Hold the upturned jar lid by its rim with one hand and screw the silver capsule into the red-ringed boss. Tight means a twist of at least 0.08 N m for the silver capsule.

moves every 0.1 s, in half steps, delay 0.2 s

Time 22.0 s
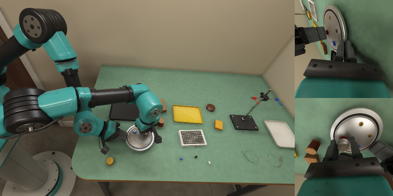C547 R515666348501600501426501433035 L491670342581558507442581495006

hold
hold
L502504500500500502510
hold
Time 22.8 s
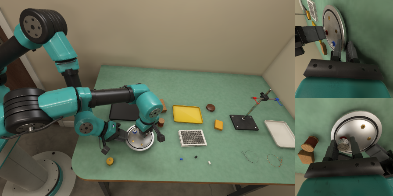C547 R515666348500600501428501431035 L492671342581559507441581495016

L506504497
L506504497
L506504497498500502500
hold
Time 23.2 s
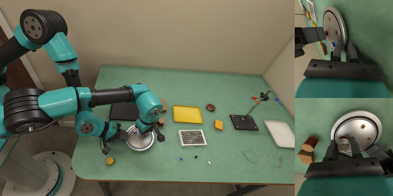C547 R515666348500600501428501431035 L492671342580559507441581496016

L504504498500502500495
hold
hold
L502506500498500500496
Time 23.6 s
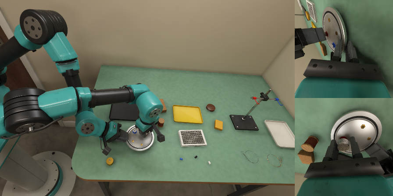C547 R515666348500600501428501431035 L493671342580559506441580496013

hold
hold
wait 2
L502504500
hold
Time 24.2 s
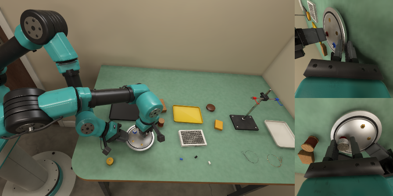C547 R515666348500600501428501431035 L493671342580559506441581495013

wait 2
R502500502500500500497
R504500502500506500500
R502500502500534500493
R502500500500566500500
R500500500500582500500
R500500500500584502500
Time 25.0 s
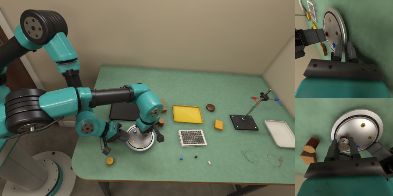C547 R515666348501600501417501445029 L493671342581559506441581495013

R500500500500582502497
R500500500500570500510
R498500500500504500506 L502502500
R498500500500434500500
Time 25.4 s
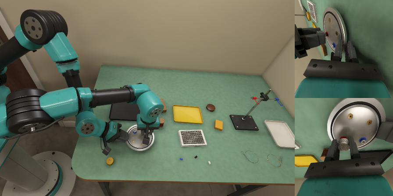C547 R515666348501600501400501503029 L493671342581559506441581495013

R500500500500402500500 L500504500
R500500500500394500500
R500500500500396500500
R500500500500394500500
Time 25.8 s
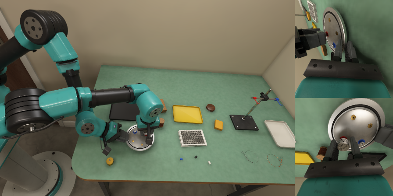C547 R515666348500600501409501458035 L493671342581559506441581495013

R500500500500394498500
R500500500500396498500
R502500500500396500500
R502500500500394500500
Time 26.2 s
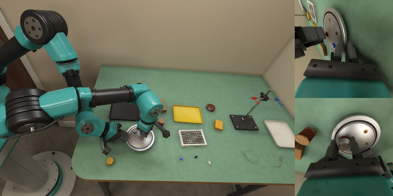C547 R515666348501600501466501406035 L493671342581559506441581495013

R500500500500394500500
R498500500500396500500
R500502500500396498500
R500500500500394498500
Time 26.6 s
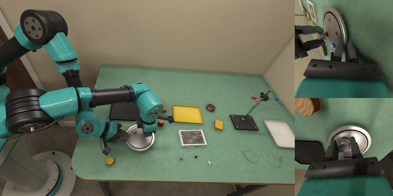C547 R515666348500600501544501410035 L493671342581559506441581495013

R500500500500394500500
R500500500500394500500
R500500500500396498500
R500500500500396498500
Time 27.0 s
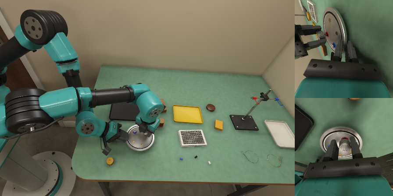C547 R515666348500600501595500468035 L493671342581559506441581495013

R500500500500396498500
R500500500500396500500
R502498500500394500500
R502500500500394498500
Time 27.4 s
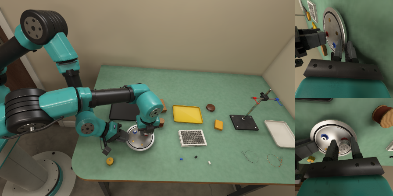C547 R515666348501600501590499544035 L493671342581559506441581495013

R500500500500396498500
R500500500500394500500
R500500500500398500500
R500502500500430498500
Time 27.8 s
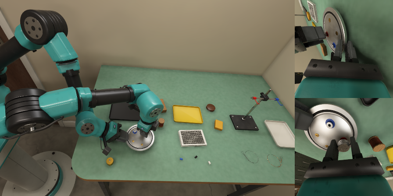C547 R515666348500600501532499595035 L493671342581559506441581495013

R500500500500470498500
hold
hold
R500500500500544502492
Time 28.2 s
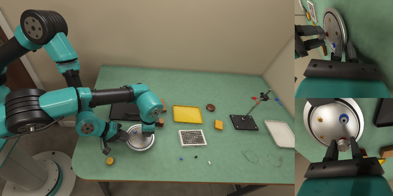C547 R515666348501600501490499600035 L493671342581559506441581495013

R500500500500588502500
R500502500500606500500
R500502500500606500496
R500502500502606502500
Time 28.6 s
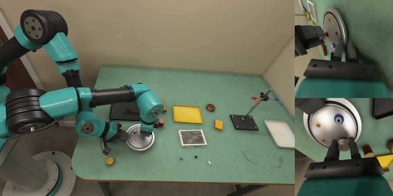C547 R515666348500600501532499595029 L493671342581559506441581495013

R500502500502606502500
R500502500500606502500
R498502500500606502500
R498502500500604502500
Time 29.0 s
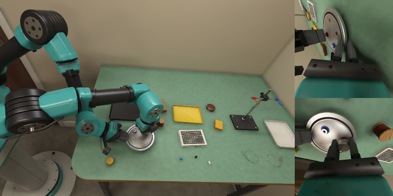C547 R515666348501600502590499544029 L493671342581559506441581495013

R498502500500606502500
R498502500500606502500 L502502500
R498502500502604502500
R498502500502604502500 L502504500
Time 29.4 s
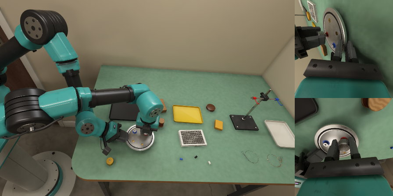C547 R515666348501600501594499466029 L493671342581559506441581495013

R498502500502604502500
R498502500500604502500
R498502500500606502500
R498502500502606502500
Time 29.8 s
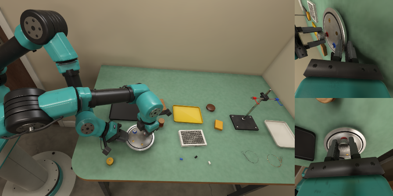C547 R516666348502600501543500410029 L493671342581559506441581495013

R498502500502604502500 L502502500
R498502502502604502500
R498502502502606502500 L502504500
R498502502502608502500
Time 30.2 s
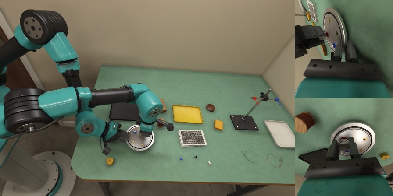C547 R516666348502600501466501406029 L493671342580559506441581495013

R498502500502606502500
R498502502500606502500
R498502502500606502500
R498502502500598500510
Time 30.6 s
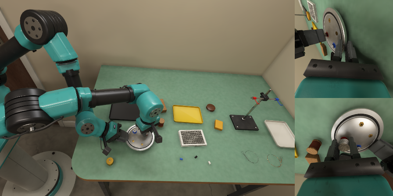C547 R515666348501600501409501459029 L493671342580559506441581495013

R498502500500534500506
R500500500500452500500 L502502500
R502500500500406500500 L502504500500500502505
R500500500500396500500
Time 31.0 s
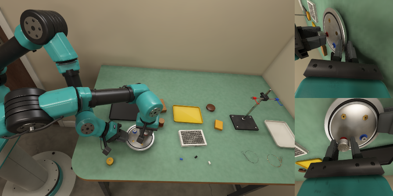C547 R515666348501600500400501499035 L493671342580559506441581495013

R500500500500392500500
R500498500500394500500
R500500500500394500500
R500500500500396498500
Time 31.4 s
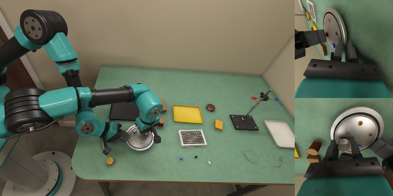C547 R515666348501600501430501429035 L493671342580559506441581495013

R502500500500396498500
R500500500500394500500 L500502500
R500502500498394500500
R500500500500396498500 L500504500
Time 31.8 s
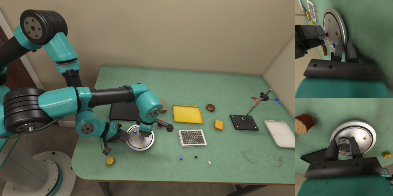C547 R515666348501600501500501400035 L493671342580559506441581495013

R500500500500394498500
R500500500500394500500
R500500500498394500500
R500500500500394498500
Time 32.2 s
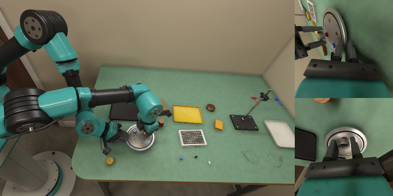C547 R515666348501600502571500430035 L493671342580559506441581495013

R500500500500396498500
R500500500500394500500
R500500500498394500500 L500502500
R500500500500396498500
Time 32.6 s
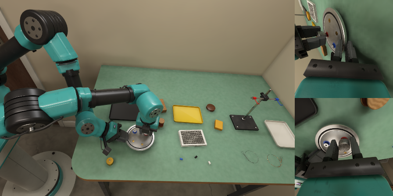C547 R515666348501600502600499502035 L493671342580559506441581495013

R500500500500396498500 L500504500
R502500500500394498500
R500500500500394500500
R500500500500394500500
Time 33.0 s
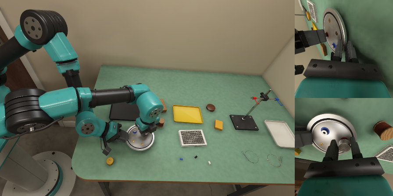C547 R515666348501600501569499572035 L493671342580559506441581495013

R500500500500396498500
R500502500500424498500 L500502500
R500500500500464500500
hold
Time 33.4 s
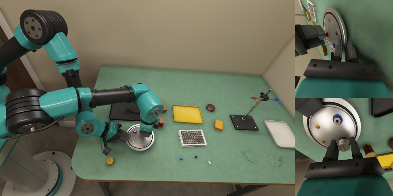C547 R515666348500600501500499600035 L493671342580559506441581495013

L500504500
R500500500500500500492
R500500500500528500500
R500500500500570500500
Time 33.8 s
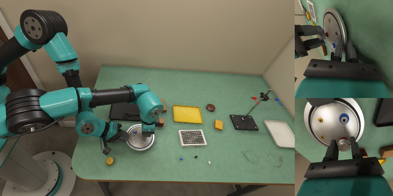C547 R515666348500600501492499600033 L493671342580559506441581495013

R500500500498598502496
R500500500500604502500
R500500500500606500500
R500500500500606502500 L500502500
